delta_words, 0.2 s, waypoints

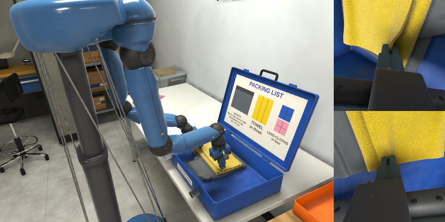R 231 789 951, 16 99 6, 93 -17 33, 3. L 144 797 1160, 50 85 18, -80 53 -29, 4. Base. Camera 850, -3 43 90, 100 7 0

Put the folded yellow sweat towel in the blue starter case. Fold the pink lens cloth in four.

R left 1 down 1 near 1 tipaway 0 open 10 L left 1 down 2 near 1 tipaway 0 open 10 B500500500
